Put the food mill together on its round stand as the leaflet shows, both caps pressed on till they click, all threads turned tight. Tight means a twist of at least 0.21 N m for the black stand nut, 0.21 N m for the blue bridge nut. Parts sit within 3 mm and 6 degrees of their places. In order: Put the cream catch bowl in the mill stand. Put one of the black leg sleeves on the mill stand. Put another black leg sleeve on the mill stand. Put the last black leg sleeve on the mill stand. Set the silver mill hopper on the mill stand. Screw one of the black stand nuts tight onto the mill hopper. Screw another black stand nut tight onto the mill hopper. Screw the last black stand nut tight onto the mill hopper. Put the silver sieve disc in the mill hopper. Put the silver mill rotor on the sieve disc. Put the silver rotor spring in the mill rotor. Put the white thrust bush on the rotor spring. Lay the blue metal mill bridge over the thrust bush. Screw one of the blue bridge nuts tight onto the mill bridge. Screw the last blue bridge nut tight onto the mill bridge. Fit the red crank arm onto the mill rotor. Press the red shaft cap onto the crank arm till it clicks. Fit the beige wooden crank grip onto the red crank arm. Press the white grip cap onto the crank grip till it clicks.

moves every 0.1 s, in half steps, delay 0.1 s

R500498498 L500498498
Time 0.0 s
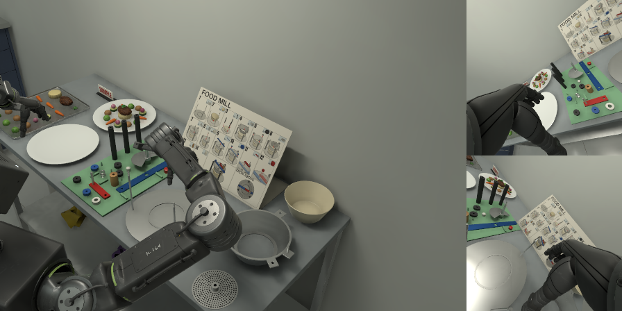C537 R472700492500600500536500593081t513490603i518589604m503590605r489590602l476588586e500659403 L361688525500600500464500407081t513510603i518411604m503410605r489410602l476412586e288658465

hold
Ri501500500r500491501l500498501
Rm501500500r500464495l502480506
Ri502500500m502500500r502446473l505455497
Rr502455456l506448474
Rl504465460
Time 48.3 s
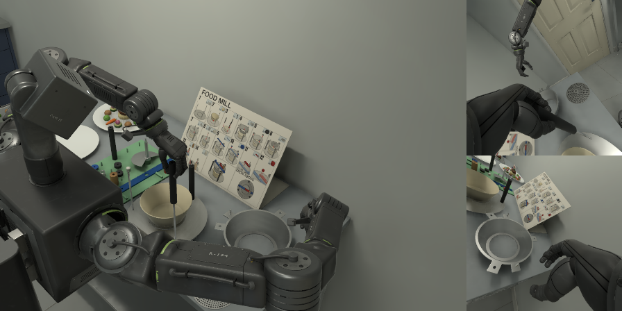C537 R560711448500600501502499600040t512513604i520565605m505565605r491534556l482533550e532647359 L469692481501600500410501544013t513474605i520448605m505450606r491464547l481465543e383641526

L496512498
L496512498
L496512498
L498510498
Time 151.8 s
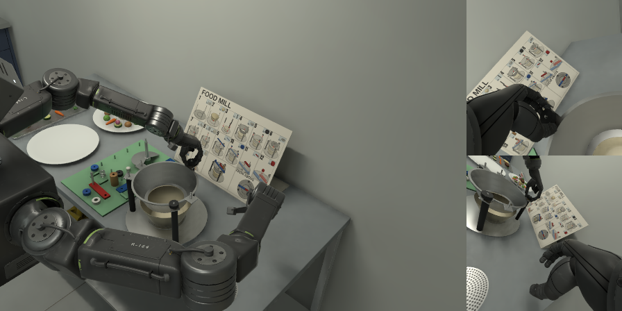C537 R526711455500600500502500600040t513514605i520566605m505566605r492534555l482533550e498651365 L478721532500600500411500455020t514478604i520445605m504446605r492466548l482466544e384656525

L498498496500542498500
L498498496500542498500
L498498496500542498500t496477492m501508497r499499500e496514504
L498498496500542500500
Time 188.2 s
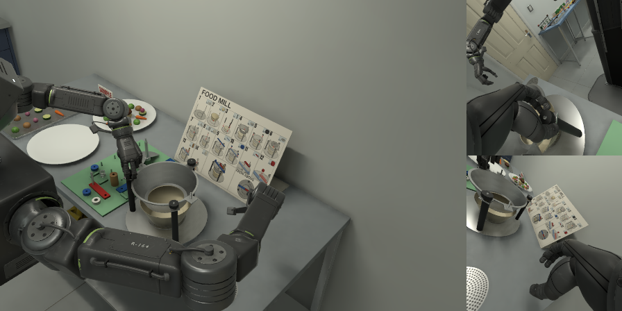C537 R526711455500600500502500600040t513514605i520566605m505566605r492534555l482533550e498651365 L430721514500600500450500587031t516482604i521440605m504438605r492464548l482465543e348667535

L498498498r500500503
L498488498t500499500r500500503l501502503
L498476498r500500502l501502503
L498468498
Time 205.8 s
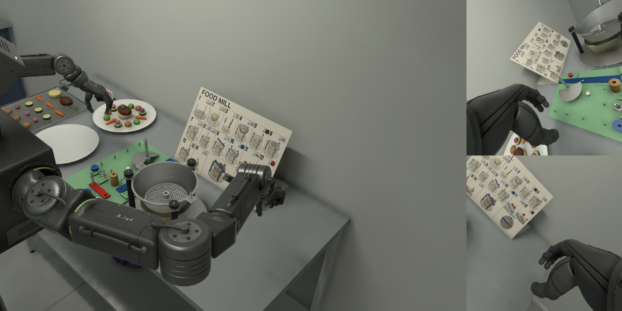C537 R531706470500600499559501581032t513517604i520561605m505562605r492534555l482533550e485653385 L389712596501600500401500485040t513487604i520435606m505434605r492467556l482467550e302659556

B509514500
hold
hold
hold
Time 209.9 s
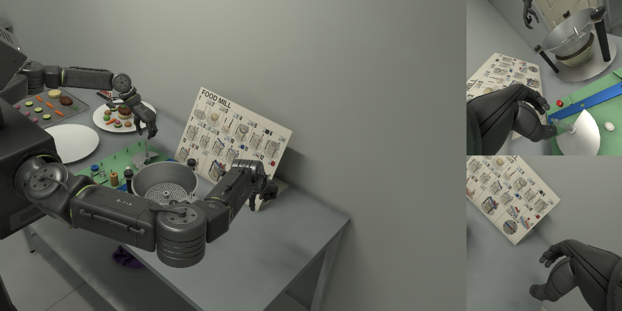C537 R530711475500600500559500581040t513513604i520565605m505566605r492534555l482533550e484653389 L433728578500600500410500544028t513480605i520440606m505440605r492467556l482467550e344670567

hold
L496504498
L496514496
L496530496
L498544496
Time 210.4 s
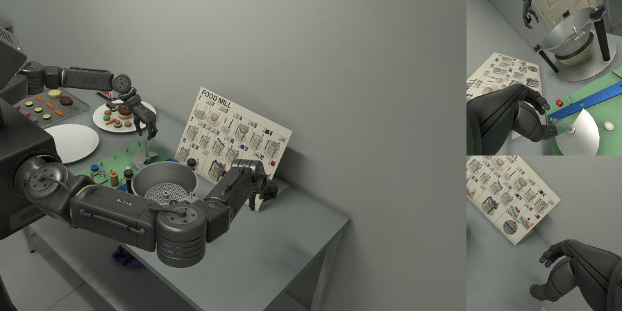C537 R530711475500600500559500581040t513513604i520565605m505566605r492534555l482533550e484653389 L433730578500600500410500544028t513480605i520440606m505440605r492467556l482467550e344671567

L498548498
L498546498
L498536498
L498524498
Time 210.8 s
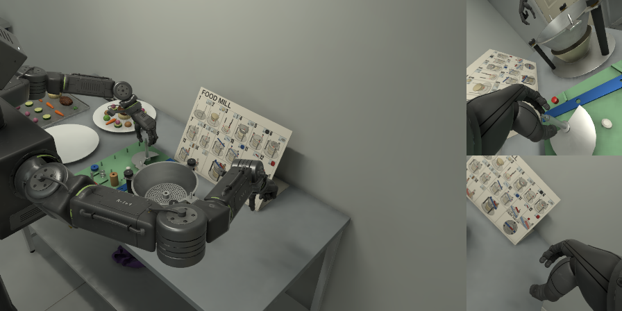C537 R530711475500600500559500581040t513513604i520565605m505566605r492534555l482533550e484653389 L433737578500600500410500544028t513480605i520440606m505440605r492467556l482467550e345674566

L498514498
hold
hold
hold
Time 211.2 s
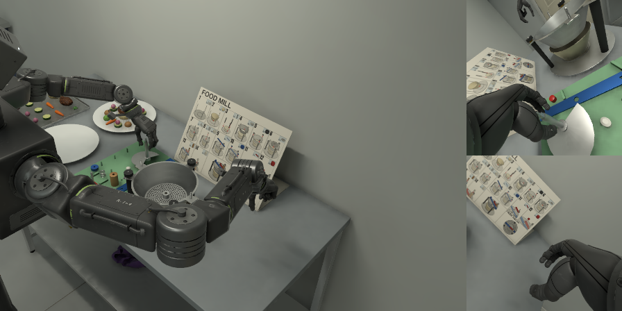C537 R530711475500600500559500581040t513513604i520565605m505566605r492534555l482533550e484653389 L433739578500600500410500544028t513480605i520440606m505440605r492467556l482467550e346676566

L496498498
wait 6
L500500498
hold
hold
hold
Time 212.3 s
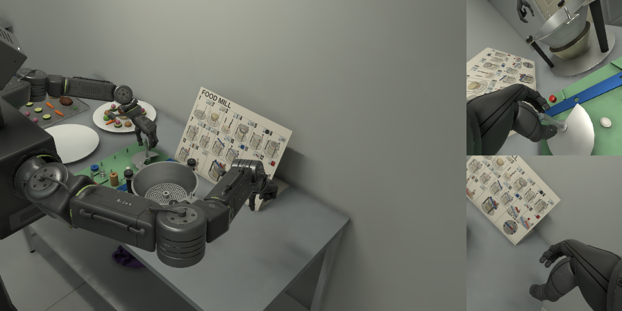C537 R530711475500600500559500581040t513513604i520565605m505566605r492534555l482533550e484653389 L433739578500600500410500544028t513480605i520440606m505440605r492467556l482467550e346676566

hold
Lt500493500i500506500m500505500
hold
Li500506500m500506500
Lt500494500i500506500m500506500
Lt500495500i500506500m500506500
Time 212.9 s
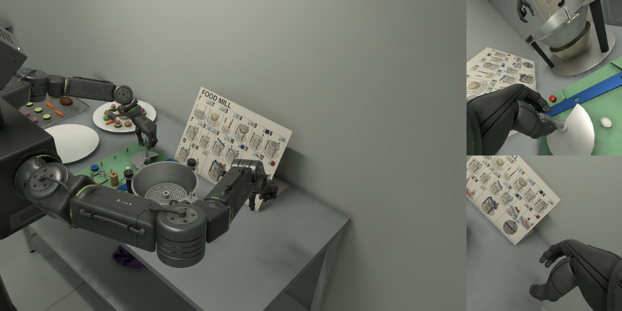C537 R530711475500600500559500581040t513513604i520565605m505566605r492534555l482533550e484653389 L433739578500600500410500544015t513474605i520447606m505446606r492467556l482467550e346676566

Lt500494500i500506500m500506500
Lt500500499i500507499m500506499
Li500507499m500502499
R498498498 Lt500494498i500502499m500502499
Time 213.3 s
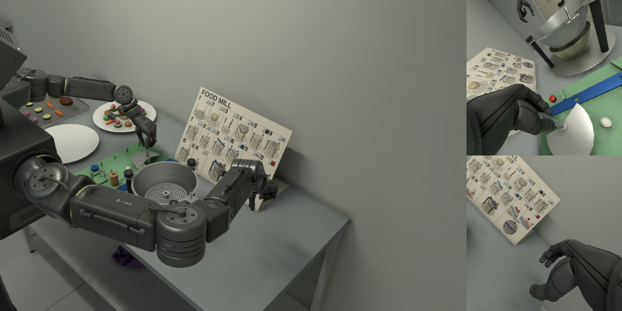C537 R530711475500600500559500581040t513513604i520565605m505566605r492534555l482533550e484653389 L433739578500600500410500544007t513472605i520454606m505452606r492467556l482467550e346676566

Lt501487497i499501499m500503498r500499499l500500499
Lt501482495i499502499m500505498r500500497l500500498
Lt501487497l501500498
L496490498t500490497l501500498
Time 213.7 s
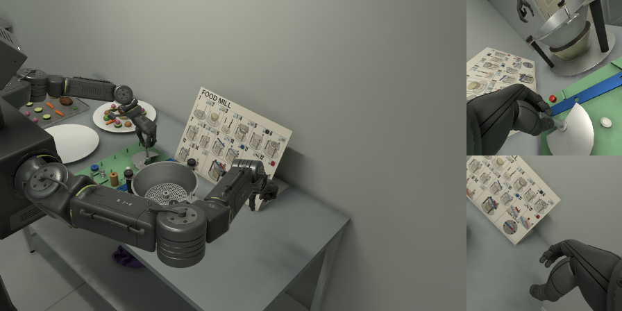C537 R530711475500600500559500581040t513513604i520565605m505566605r492534555l482533550e484653389 L433739578500600500410500544004t513468604i520454605m505451606r492466554l482467549e346676566

L496480498i499505498m500507497r500500498l501500498
L498456496500498498500r500500498
L501426492500494498500t500489496m499508496r500500498l500500498e489460509
L505398477500490500500r500500498l500500498e487442512
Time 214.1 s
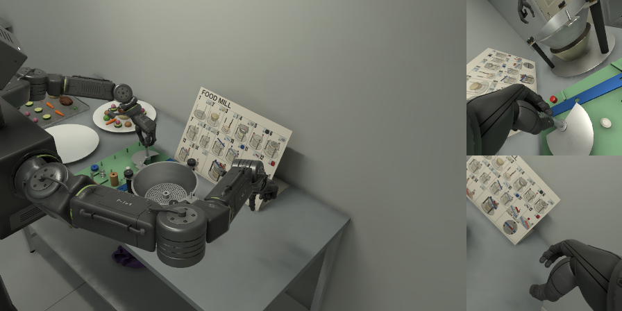C537 R530711475500600500559500581040t513513604i520565605m505566605r492534555l482533550e484653389 L433737578500600500410500544004t513469605i520454605m506451606r492467552l483467547e345675566

L513382456500486500500t501487495r500500498e489430511
L523378433500482500500t501486495i499505498m500509496r500500498l500500498
L529382416500480500500r500499498
L535392401500478500500l500499498
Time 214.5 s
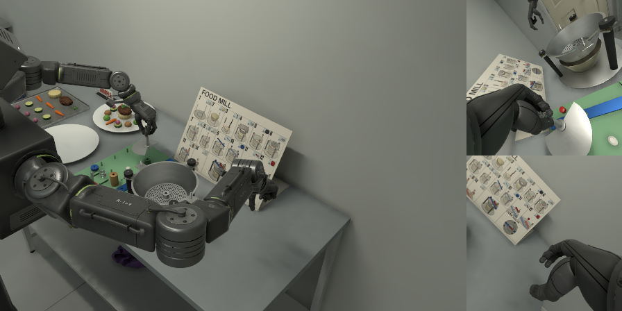C537 R530711475500600500559500581040t513513604i520565605m505566605r492534555l482533550e484654389 L435720572500600500407500538003t513468605i520455605m505451606r492467550l482467545e342665568

L538402391498476500500
L543414384498474500500
L545424378498474500500r499499499l500499500e553430486
L546434372498474500500
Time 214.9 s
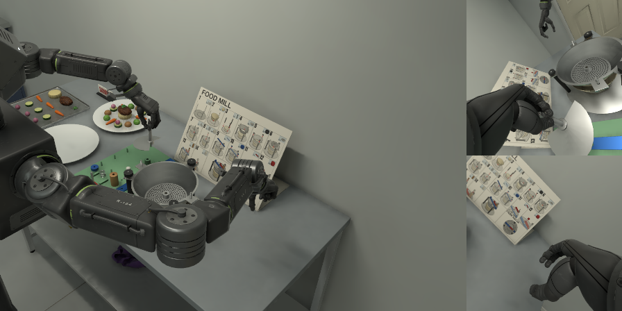C537 R530711475500600500559500581040t513513604i520565605m505566605r492534555l482533550e484654389 L442703554500600500403500524003t514468605i520455605m505451606r492466548l482466543e347651567

L547444368500474498500
L547460364500474498500
L549476362500476498500
L547498366498476500500
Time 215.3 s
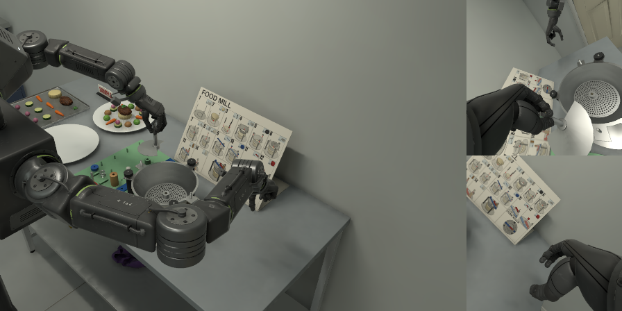C537 R530711475500600500559500581040t513513604i520565605m505566605r492534555l482533550e484653389 L449695536500600501401500511003t514468605i520455605m505451606r491465548l482465543e356644564

L546524376498478500500e605492450
L538550395498480500500e593506453
L527574420498484498500
L514580448498486498500
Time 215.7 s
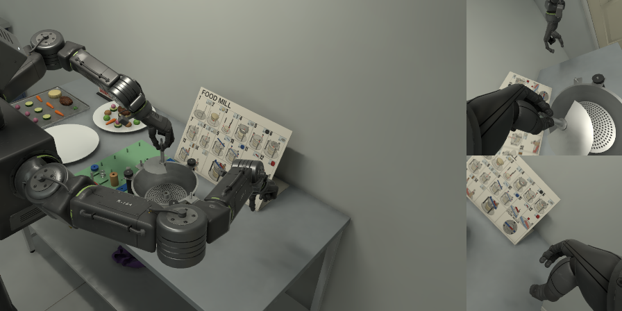C537 R530711475500600500559500581040t513513604i520565605m505566605r492534555l482533550e484653389 L457698515499600500400499499003t514468605i520455605m505451606r491465548l482465543e372641557

L505572471500490498500
L501554488
L498536496
L498522498
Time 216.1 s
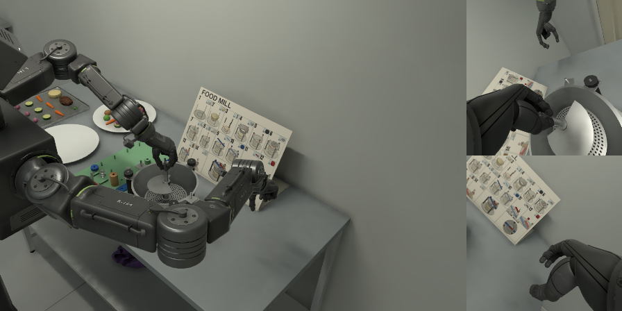C537 R530711475500600500559500581040t513513604i520565605m505566605r492534555l482533550e484653389 L460710509500600500400500493003t514468605i520455605m505451606r491465548l482465543e379648554

L496512498
hold
Lt499487495i498503499m499510495r500499499
hold
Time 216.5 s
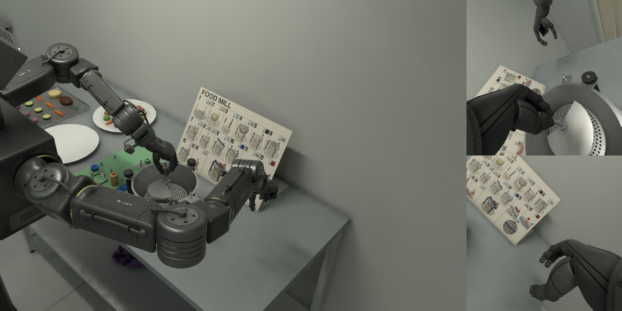C537 R530711475500600500559500581040t513513604i520565605m505566605r492534555l482533550e484653389 L460713508500600500400500492003t514468605i520455605m505451606r491465548l482465543e380649554

L496498500
hold
hold
L496498498500502500500
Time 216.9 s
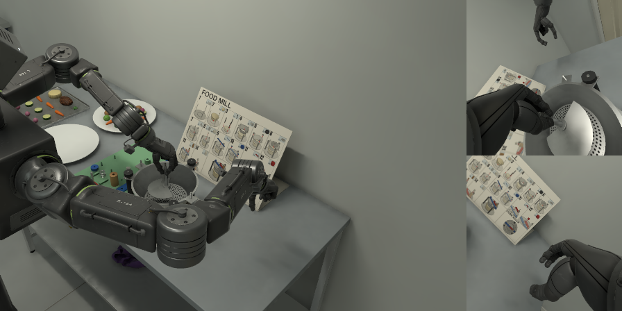C537 R530711475500600500559500581040t513513604i520565605m505566605r492534555l482533550e484653389 L460713509500600500400500492003t513468605i519455605m505451606r491464547l482465543e380649554

L496498498500508502500
L494500499502512502500
L494500499502516502500
L494502499502514502500
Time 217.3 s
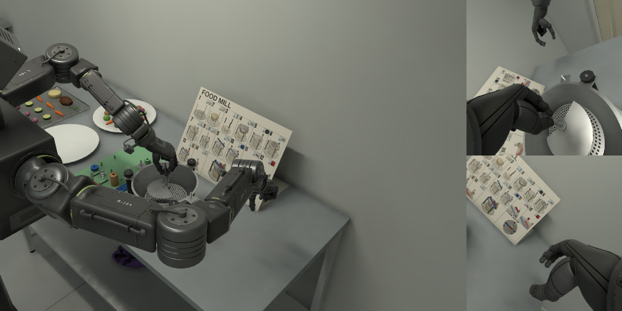C537 R530711475500600500559500581040t513513604i520565605m505566605r492534555l482533550e484653389 L460713508499600501400499497003t513468605i519455605m504451606r491464547l482465543e379649554

L494504499
L494508499
L496510498
L496510498e504500498
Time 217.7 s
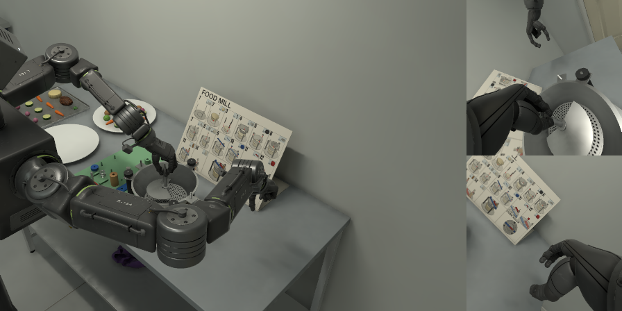C537 R530711475500600500559500581040t513513604i520565605m505566605r492534555l482533550e484653389 L459714508498600501400498502003t513468605i519455605m504451606r491464547l482465543e379649554

L496510498
L496510498
L496510498
L498510500
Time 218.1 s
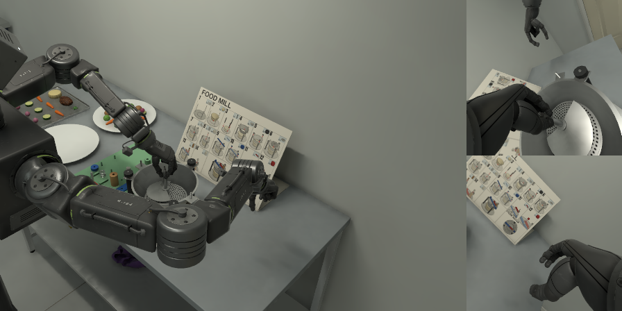C537 R530711475500600500559500581040t513513604i520565605m505566605r492534555l482533550e484653389 L459716508498600501400498502003t513468605i519455605m504451606r491464547l482465543e380650554

L498510500
L496510500t498487495i499504498
hold
hold
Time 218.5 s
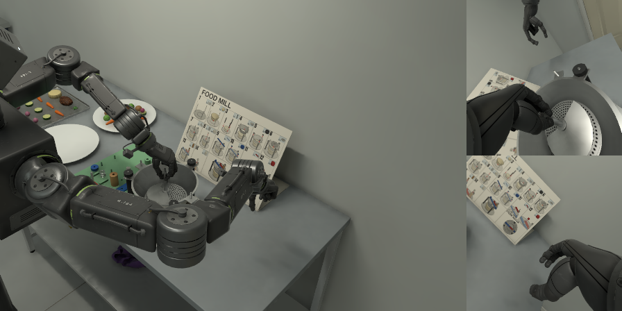C537 R530711475500600500559500581040t513513604i520565605m505566605r492534555l482533550e484653389 L459718508498600501400498502003t513468605i519455605m504451606r491464547l482465543e380651554

hold
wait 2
Lt499493498i500502500m500505498
Lt500499500i500500501m500501500
Lt500501500i500499500m500499500
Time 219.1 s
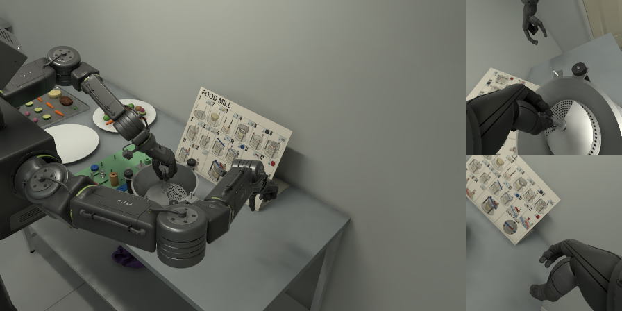C537 R530711475500600500559500581040t513513604i520565605m505566605r492534555l482533550e484653390 L459719508498600501400498502004t512469605i520455605m504451606r491464547l482465543e380651554

Lt500501500i500498500m500498500
Lt500502499i500497499m500498499
Lt500502500i500497500m500497500
Lt500509500i500490500m500492500r500500502l500500501
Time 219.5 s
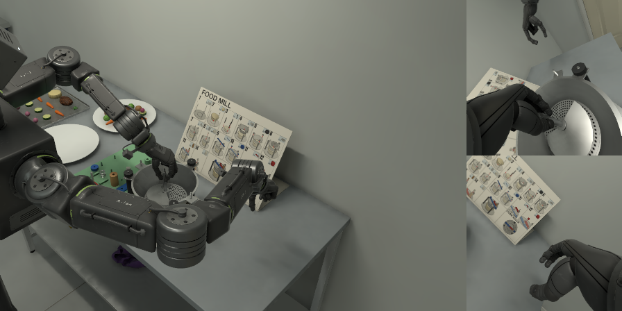C537 R530711475500600500559500581040t513513604i520565605m505566605r492534555l482533550e484653390 L459719508498600501400498502008t513471605i520453605m504449606r491464547l482465543e380651554

Lt500512500i500487501m500489500r500501503l501502503
Lm501492500r500502506l500502504
Ll500501502
Li500497500r500500503l500500501
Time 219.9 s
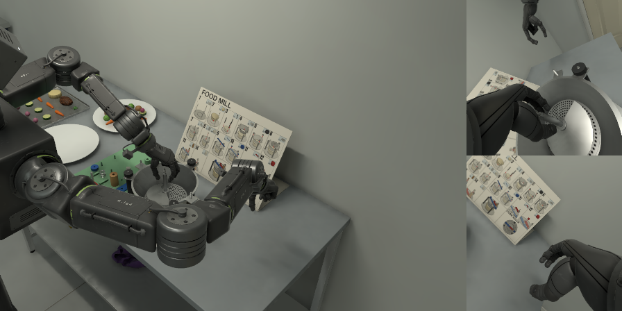C537 R530711475500600500559500581040t513513604i520565605m505566605r492534555l482533550e484653390 L459719508498600501400498502030t513482605i520440606m505438606r492466551l482467546e380651554

Lr500500503l500500501
Lr500500502
Ll500500501
L498492498r500500501l500500501
L498482498l501500501
L494458501l501500501
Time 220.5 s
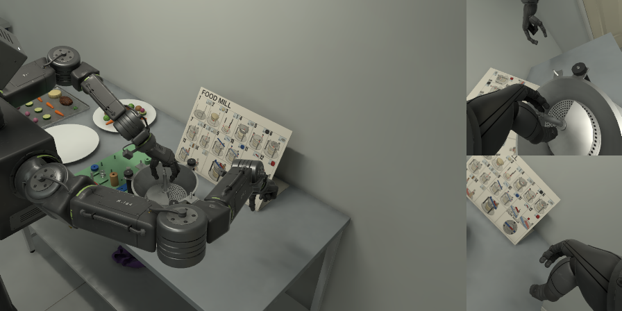C537 R530711475500600500559500581040t513513604i520565605m505566605r492534555l482533550e484653390 L459718508498600501400498502033t512483604i520438606m505438606r492466555l482467548e380651554

L491430505l500500501
L477408515l500500501
L461396529l500500501e448434518
L437406545
